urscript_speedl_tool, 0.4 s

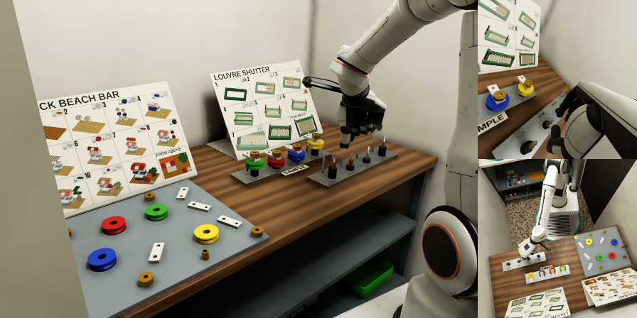R 315 405 994, 2 100 5, 53 -5 85, 9, tips 24 45 155, 25 89 157, 9 62 105, -14 57 94, -30 56 85. Base. Camera 1330, 0 41 91, 100 1 0

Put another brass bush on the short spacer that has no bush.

speedl(in_tool([0.052, -0.224, -0.020, 0.02, 0.01, 0.04]), a=5)
rq_move(238)
set_thumb([0.000, 0.000, 0.000])
set_index([0.000, 0.000, 0.000])
set_middle([0.000, 0.000, 0.000])
set_ring([0.000, 0.000, 0.000])
set_little([0.000, 0.000, 0.000])
set_base([0.000, 0.000, 0.000])
